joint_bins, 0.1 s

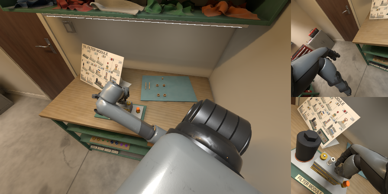R joints 4 10 -17 121 -27 -107 61, 482 -277 127, 3 -3 -100, 59 -81 4, 3, tips 17 35 123, 24 52 124, 6 57 123, -14 43 57. L joints 20 47 -7 128 39 -97 36, 541 273 254, 0 0 -100, -100 0 0, 96, tips 17 13 122, 29 -106 123, 6 -107 125, -18 -107 121. Torso joints 730. Base. Head -48 48. Camera 102 -58 624, 45 -50 -74, -74 -67 0

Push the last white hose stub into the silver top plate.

128 128 128 128 128 128 128 0 128 128 128 128 128 128 128 128 128 128 128 128 128 128 128 128 128 128 128 255 128 128 128 128 128 128 128 128 128 128 128 128 128 128 128 128 128 128
